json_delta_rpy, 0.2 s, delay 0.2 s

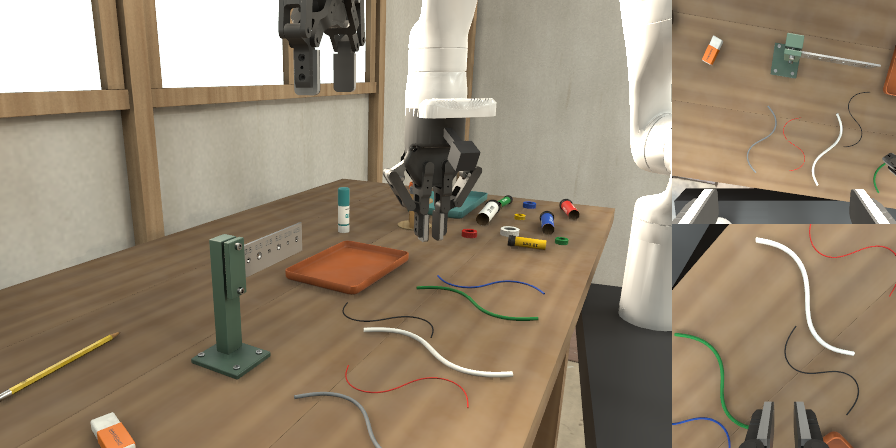R 377 -72 142, -1 0 -100, 81 58 -1, 14. L 443 124 324, 0 0 -100, 0 -100 0, 85. Camera 244 605 329, 35 -90 -27, -93 -37 0

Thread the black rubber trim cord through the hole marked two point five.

{"right": {"position": {"x": -3.3, "y": 8.1, "z": -29.1}, "rotation": {"roll": 0.3, "pitch": 0.1, "yaw": -6.5}}}
